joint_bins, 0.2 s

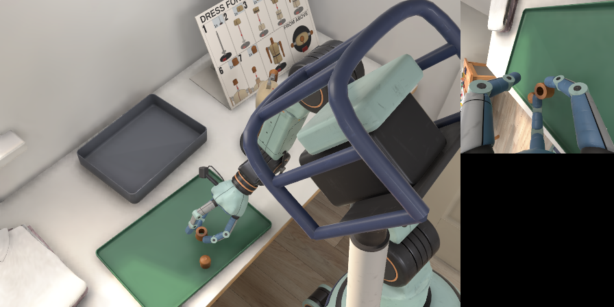R joints 4 24 134 90 49 16, 360 159 64, 19 74 -65, -17 -63 -76, 41, tips 0 -39 146, 19 11 147, -20 12 148. Torso joints 204. Base. Camera -140 618 1218, 41 -46 -78, -74 -68 1

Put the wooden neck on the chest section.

128 118 129 120 128 140 46 128 128 128 128 128 128 128 128 128 128 128 128 128
